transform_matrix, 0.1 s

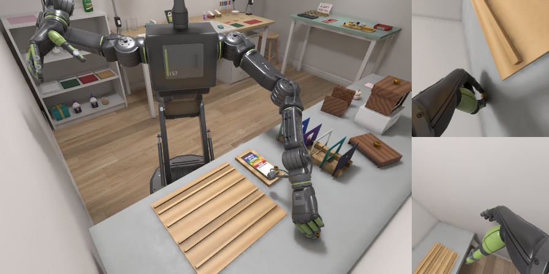R 352 -366 408, 61 47 -64, 56 -83 -7, 96, tips 15 -12 123, 21 106 124, 4 106 125, -13 107 122, -28 104 102. L 745 309 10, 48 52 -71, -74 68 1, 4, tips 15 -32 124, 16 -59 125, 7 -44 71, -10 -40 63, -21 -39 56. Base. Camera 1058 -84 683, -76 14 -63, 18 98 1
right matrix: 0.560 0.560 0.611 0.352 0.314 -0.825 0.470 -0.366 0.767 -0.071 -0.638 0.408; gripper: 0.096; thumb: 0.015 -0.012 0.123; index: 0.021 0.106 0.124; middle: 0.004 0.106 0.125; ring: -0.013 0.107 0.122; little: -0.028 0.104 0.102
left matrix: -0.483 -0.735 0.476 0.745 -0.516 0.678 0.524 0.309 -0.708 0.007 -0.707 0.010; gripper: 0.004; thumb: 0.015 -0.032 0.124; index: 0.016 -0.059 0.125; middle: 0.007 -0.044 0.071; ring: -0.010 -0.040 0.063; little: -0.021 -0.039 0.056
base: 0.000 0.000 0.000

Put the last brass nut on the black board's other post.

right matrix: 0.558 0.560 0.612 0.352 0.314 -0.825 0.469 -0.366 0.768 -0.070 -0.637 0.408
left matrix: -0.483 -0.735 0.476 0.746 -0.516 0.678 0.524 0.309 -0.708 0.007 -0.707 0.010; gripper: 0.000; thumb: 0.016 -0.038 0.122; index: 0.017 -0.054 0.123; middle: 0.007 -0.044 0.068; ring: -0.010 -0.041 0.060; little: -0.020 -0.040 0.055
